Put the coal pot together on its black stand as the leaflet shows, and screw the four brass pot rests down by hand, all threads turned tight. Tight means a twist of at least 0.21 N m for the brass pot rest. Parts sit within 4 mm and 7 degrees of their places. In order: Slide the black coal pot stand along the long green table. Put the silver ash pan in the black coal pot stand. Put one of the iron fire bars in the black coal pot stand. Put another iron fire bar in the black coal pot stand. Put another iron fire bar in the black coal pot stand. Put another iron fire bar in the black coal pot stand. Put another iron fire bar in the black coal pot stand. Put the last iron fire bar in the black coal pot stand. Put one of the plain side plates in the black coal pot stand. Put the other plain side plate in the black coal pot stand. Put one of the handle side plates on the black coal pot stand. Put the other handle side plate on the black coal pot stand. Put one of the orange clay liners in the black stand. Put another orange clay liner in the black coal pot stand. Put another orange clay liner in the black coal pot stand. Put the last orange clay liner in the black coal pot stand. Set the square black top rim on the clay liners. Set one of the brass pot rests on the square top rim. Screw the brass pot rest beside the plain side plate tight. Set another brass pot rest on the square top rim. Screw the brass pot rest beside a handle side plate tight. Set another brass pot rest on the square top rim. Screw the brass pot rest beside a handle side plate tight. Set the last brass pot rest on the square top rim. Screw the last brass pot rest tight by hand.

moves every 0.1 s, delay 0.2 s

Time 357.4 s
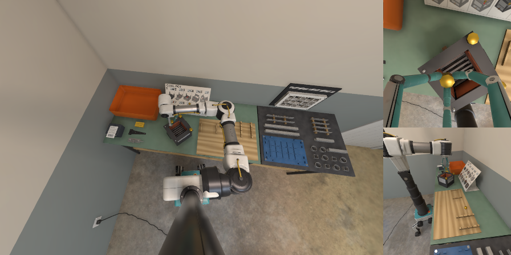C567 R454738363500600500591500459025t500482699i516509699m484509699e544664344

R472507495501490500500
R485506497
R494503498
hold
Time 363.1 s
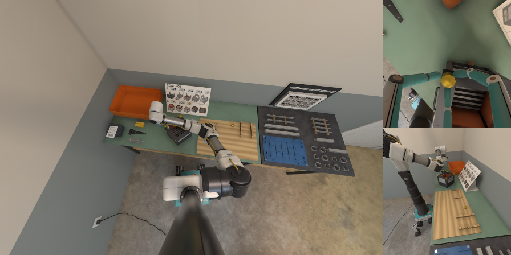C567 R442754361500600500596500528032t500478699i520511700m481512699e525702328

R500499499501487500500t500499500i501501500m499500500
R500499499501463500500e507486510
R500499499500442500500t500499501
R499499499500429500500
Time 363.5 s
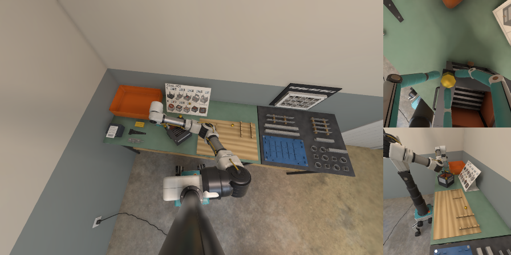C567 R442754361500600500594500535036t500476699i522512700m479513699e526701329

R499499499500424500500t500499500i499500500
R499499498500422500500e508476515
R500499499500422500500
R499499499500422500500
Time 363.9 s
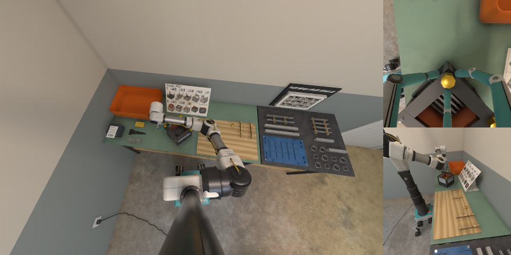C567 R442754361500600500542500591037t500475699i522512700m479513699e529694334

R499499499499422500500
R499499499500422500500e503477510
R500499499500422500500
R500499499500422500500
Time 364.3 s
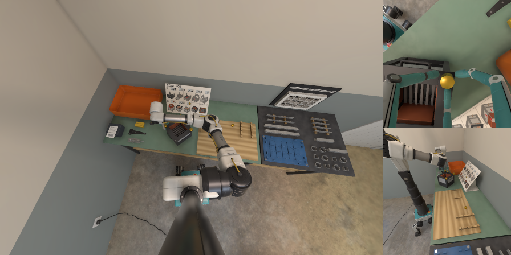C567 R442754361500600500457500590037t500475699i521512700m479513699e531687337

R500499499500422499500
R499499499500421500500
R499499499500421500500
R499499499500422500500
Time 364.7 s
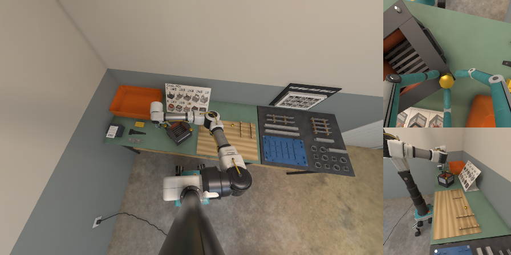C567 R442754361500600500403500525037t500475699i521512700m479513699e532681339

R499498499500422500500e499483505
R499498499500422500500
R499499499500421500500
R499499498500421500500
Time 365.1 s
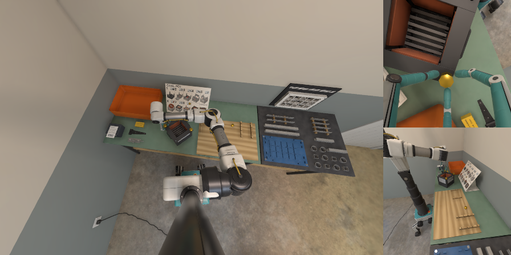C567 R442754361500600500419500441037t500475699i521512700m479513699e532676341

R499499499501422500500e498486503
R499499499500422500500
R499499499500422500500
R499499499500421500500
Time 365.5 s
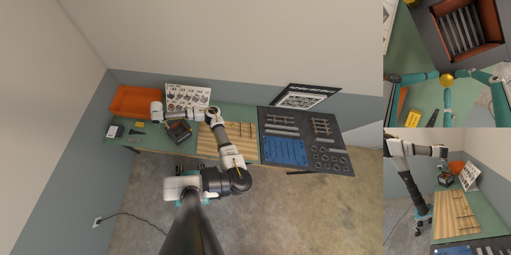C567 R442754361500600500494500400037t500475699i521512700m479513699e532672342

R499499498500421500500t500504500i495497500m504497500
R500499499501421500500e499489502
R499499499501435500500t500504500i495497500m504497500
R499499499500458500500t500504500i500500499m504497500
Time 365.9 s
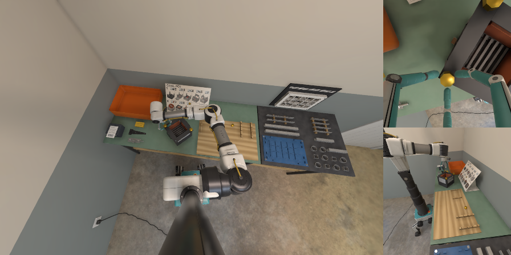C567 R442754361500600500574500432032t500477699i519511700m481511699e531669342

Rt500504500m504498500
Rt500501500i498498499m501500500
Rt500504499i491493498m506497498
Rt500508497i485490496m511494496
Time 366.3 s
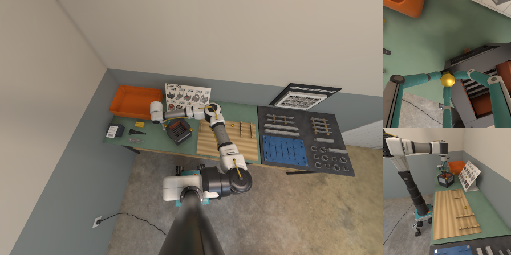C567 R442754361500600500596500473028t500481700i519512700m484509700e531667343

R499499499500504500500i487491496
R499499499500524500500i488492496
R499498499500548500500m511496496
R499499499501566500500i487492496m511495496
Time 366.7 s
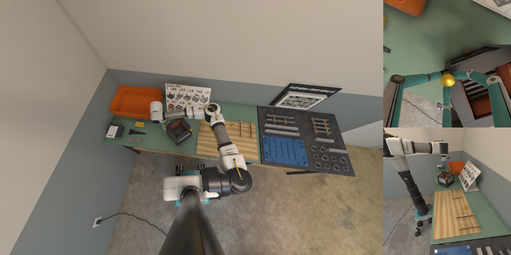C567 R442754361500600500596500471025t500481699i517511700m484508699e531667342

R499499499501574500500i487493496e500507499
R499499499500577500500
R500498499500578500500
R500499498500578500500t500509497i485493495m511494496
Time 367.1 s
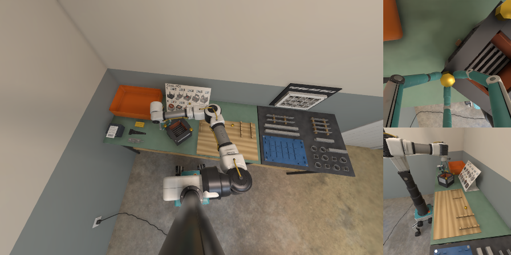C567 R442754361500600500554500416025t500481699i518510700m485509699e532670342

R500499498500578500500t500510497i484493495m512493496
R500499498500578500500t500511496i483493494m513493495e500512497
R500499498500578500500t500512496i483492494m515493495
R499499497500578500500
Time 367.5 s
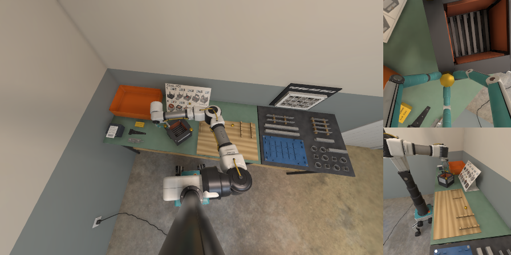C567 R442754361500600500470500405025t500481699i517510700m485508699e532674341

R499498497500578500500t500512497e498511497
R499498497499578500500
R499498497499578500500
R499499497499578500500
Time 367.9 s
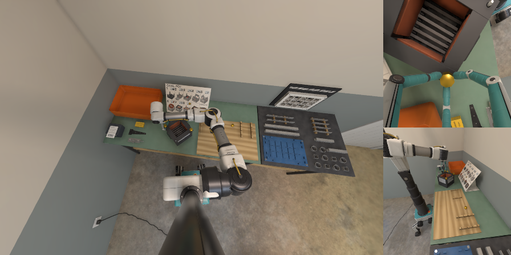C567 R442754361500600501408500462025t500481699i516510699m484508699e532678340

R498499496500578500500m517493494
R498499496500578500500
R498499497500578500500e496517493
R497499497500578500500
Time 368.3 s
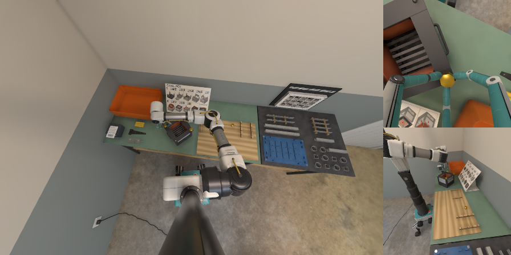C567 R442754361500600500412500547025t500482699i516511699m484508699e532684338

R497498497500578500500i485489494m517493494
R497499497500578500500
R497498497500578500500e494519490
R497499498500577500500
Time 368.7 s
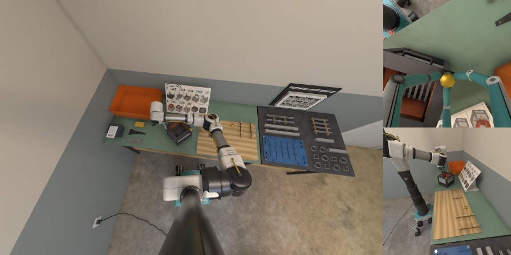C567 R442754361500600500479500598024t500482699i516511699m484509699e530690335

R497498498500577500500
R497498498501578500500
R497499498501575500500t500508498i488493496m513494496e490521485
R498499499501556500500t500502500i496497499m504498499
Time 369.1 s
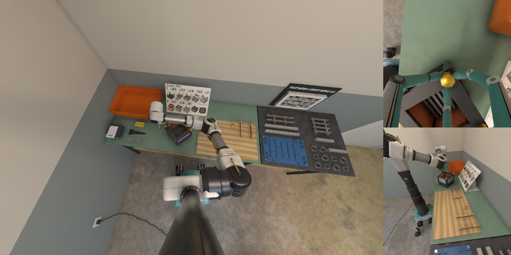C567 R442754361500600499562500579024t500482699i517511700m485509699e527697332

R498499499500534500500t500499500i500500499m499500500
Rt500498500i501500500
Rt500498500i501501500m498500500
Rt500498500i501501500m498500500
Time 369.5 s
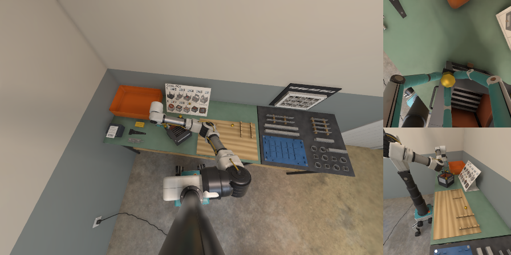C567 R442754361500600500595500531028t500481699i519511700m484511700e525701329

Rt500497500i502502500m497501500
hold
Rt500498500m497501500
R499499499501487500500i501500500
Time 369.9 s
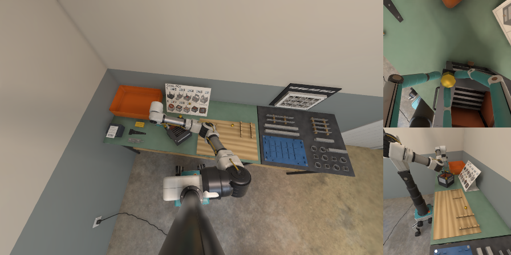C567 R442755361500600499596500528034t500478699i521513700m481511700e525702329

R499499499501464500500
R499499499500442500500t500499501i500499500
R500499499500429500500e509477516
R499498499500424500500t500499500
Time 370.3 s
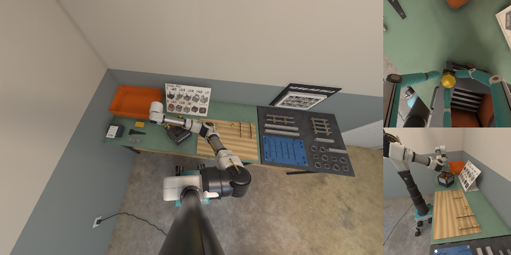C567 R442755361500600500588500548037t500476699i522513700m478512700e527699330

R500499499500422500500
R500499499500422500500
R499499499500421500500e506477511
R499499499500421500500
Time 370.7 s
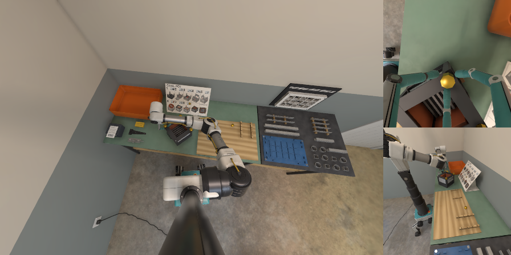C567 R442754361500600500522500598037t500475699i521513700m478512700e530692335

R500499499500422500500
R500499499499422500500
R499499499500422500500
R499499499500421500500e501481507
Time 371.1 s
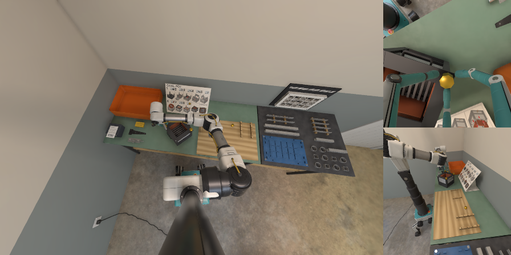C567 R442754361500600501438499579037t500475699i521513700m478512700e531685338

R499499498500421500500
R499499499500421499500
R499499498500422499500
R499499499500422500500
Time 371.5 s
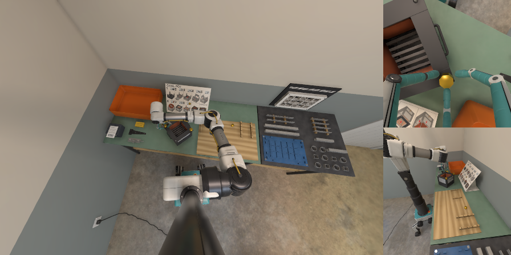C567 R442754361500600500400500502037t500475699i521513700m478512700e532679340

R499499499500422500500e500484504
R499499499500421500500
R499499499500421500500
R499499499500421500500
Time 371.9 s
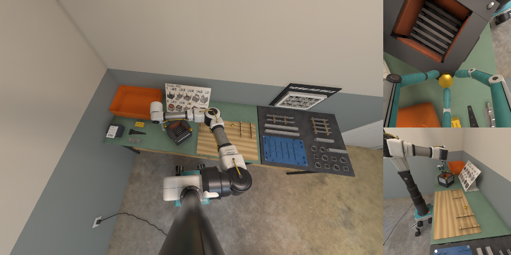C567 R442754361500600500435500424037t500475699i521513700m478512700e532675341

R500499499500422500500
R500499499500422500500e500489502
R499499499500422500500
R499499498500421500500t500505500i495497500m505497500
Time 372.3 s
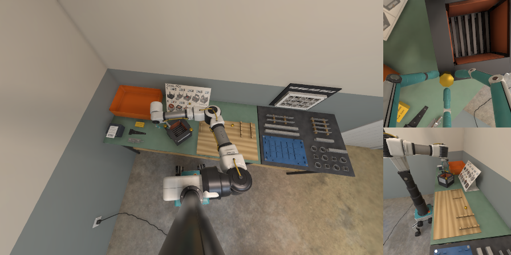C567 R442754361500600500517500401037t500475699i521513700m478512700e531671342

R499499499500421500500e499491501
R499499499500435500500t500505500i495497500m505497500
R499499499500458500500t500505500i499499499m505497499
Rt500499500i500499499m506497499
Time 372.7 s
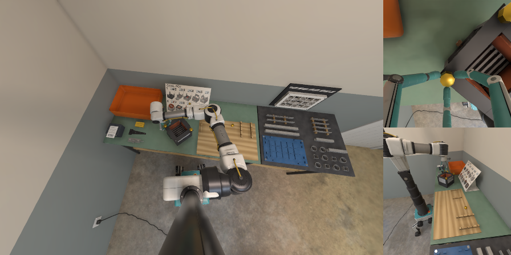C567 R442754361500600500587500450029t500479699i518511700m483510700e531668342

Rt500503499i494494498
Rt500507498i487491496m509496497
Rt500507498i489492497
R499499499500504500500t500509497i488491495m512495495
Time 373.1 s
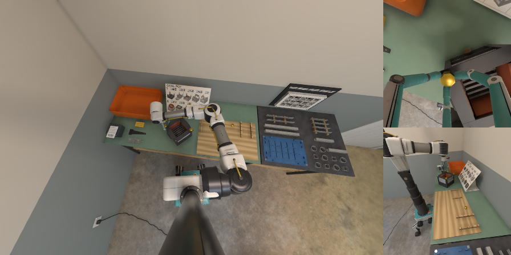C567 R442755361500600500597500474026t500480699i518512700m484508700e531668343

R499499499500524500500i488491496
R499499499500548500500t500508498e500503500
R499499499501566500500m511494496
R499499499501574500500
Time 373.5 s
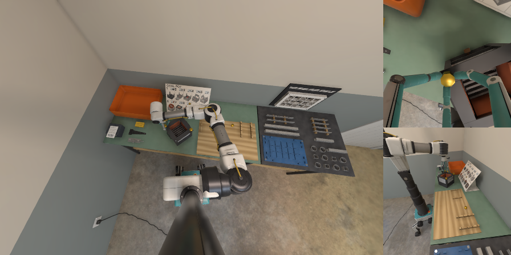C567 R442755361500600500592500462025t500481699i518511700m485508699e531668342

R500499499500577500500i486493495
R500499499500578500500t500509497i484492495m512494496
R500499499500578500500i486494496m510495497e500510498
R500499498500578500500
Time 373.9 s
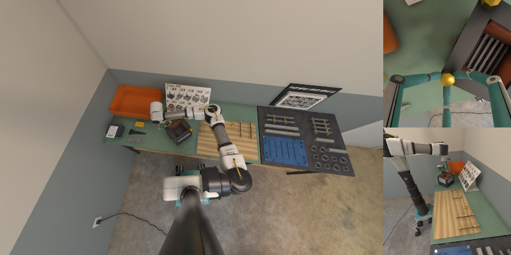C567 R442754361500600500535500406025t500481699i517511700m485507699e532671342

R500499498500578500500t500510497i486493495m513495495
R500499498500578500500t500511497i485491495m515494495
R500499497499578500500t500512496i484490494m517493494e498512497
R499499497500578500500
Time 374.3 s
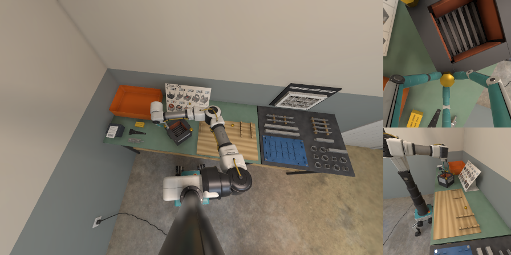C567 R442754361500600500451500413025t500481699i516511700m484507699e532675341

R499499497500578500500
R499499496500578500500
R499498496499578500500e498515495
R498499496499578500500e496514495
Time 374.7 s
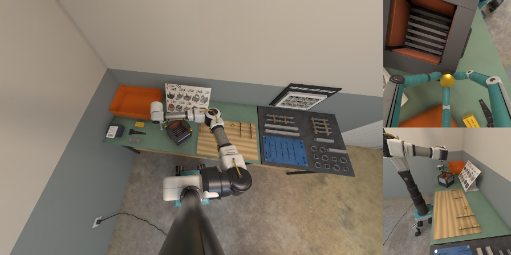C567 R442755361500600500402500482024t500481699i516511700m484507699e532679340

R498498496500578500500
R498499496500578500500
R497498496500578500500
R497499497500578500500
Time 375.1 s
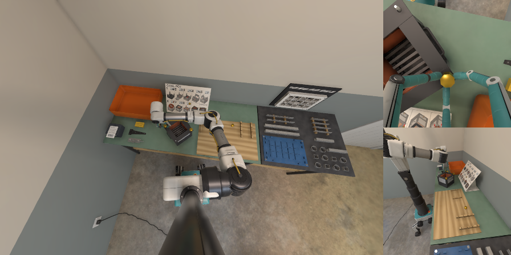C567 R442755361500600500424500565024t500482698i516512700m484507699e531684338

R497498497500578500500e494519491
R497498497500578500500
R497498498501578500500i484488493m517493494
R497498498501578500500
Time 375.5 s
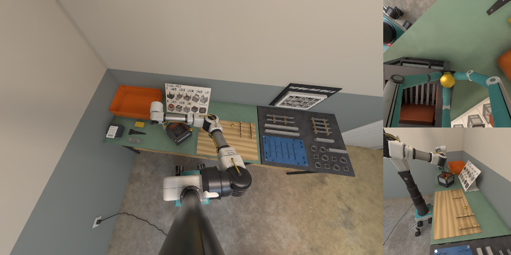C567 R442755361500600500501500600024t500482698i516512700m484507699e530691335

R497498498501578500500e491521486
R497499498500574500500t500508498i488491495m513495495
R497499499500556500500t500503500i496497499m504498499
R498498499500534500500t500499500i500501500m499500500
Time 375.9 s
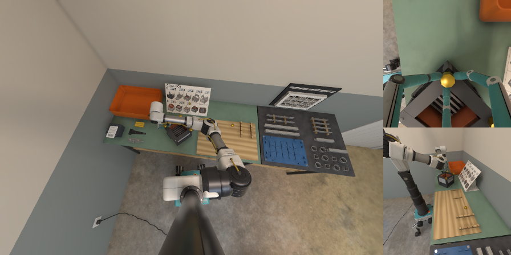C567 R442755361500600500577500563024t500482698i517512700m485508699e527699331

R498498499501516500500t500499500i500501500
Rt500498500i501501500m499500500
Rt500497500i501501500m498500500
Rt500497500i502501500m497501500
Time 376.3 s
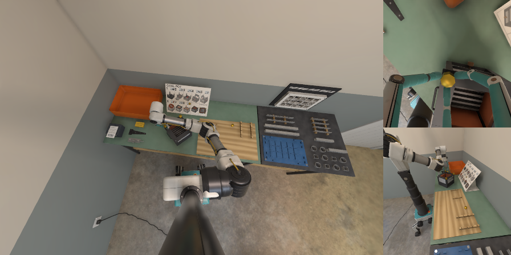C567 R442755361500600500596500529028t500480699i518513700m483509700e526701329

Rt500499500
Rt500499500i502500499m497502499
R499500499500486500500t500499500
R499500499500463500500t500498501i501499500m499502500e506487510
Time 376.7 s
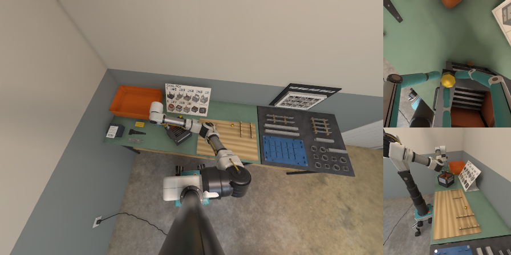C567 R442755361500600500596500528034t500477699i520514700m479511700e526701329

R499499499500442500500
R499499499500429500500
R500499499500424500500
R500499499500422500500e508476514
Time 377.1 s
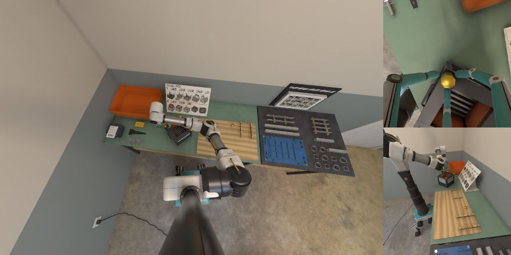C567 R442755361500600500569500572037t500475700i521513700m478513700e528697332

R500499499500422500500
R499499499500421500500
R499499499500421500500
R499499499500421500500e503478509
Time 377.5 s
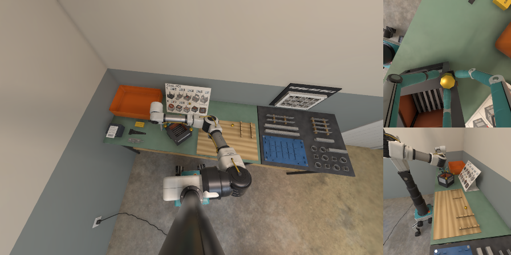C567 R442755361500600500489500599037t500475700i521513700m478513700e530689336

R500499499500422500500
R500499499500422500500
R499499499500422500500
R499499499500421499500
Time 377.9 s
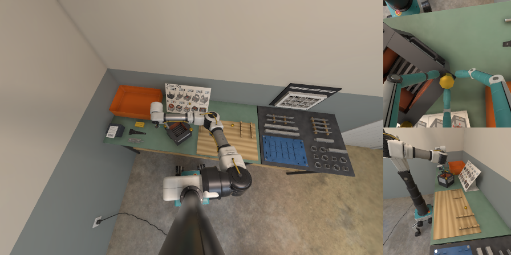C567 R442755361500600500416499554037t500475700i521513700m478513700e532683339

R499499499500421499500
R499499499500421499500e498482505
R499499499500421500500
R499499499500421500500
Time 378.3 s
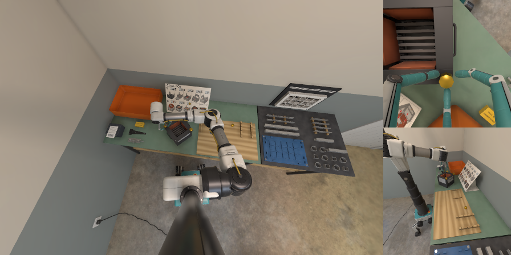C567 R442755361500600500405500469037t500475700i521513700m478513700e532678340

R499499499500421500500
R499499499500422500500
R499499499500422500500e497486503
R499499498500422500500
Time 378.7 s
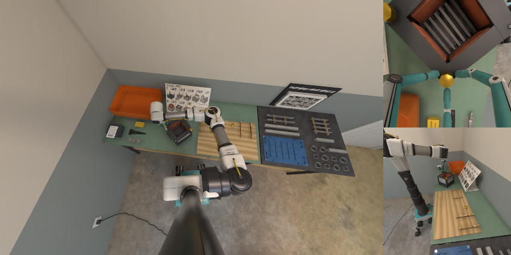C567 R442754361500600500464500407037t500475700i521513700m478513700e532673342

R499498499500421500500
R500499498500421500500
R499499499500421500500t500506500i496497500m504497500
R499499499500421500500e499490501
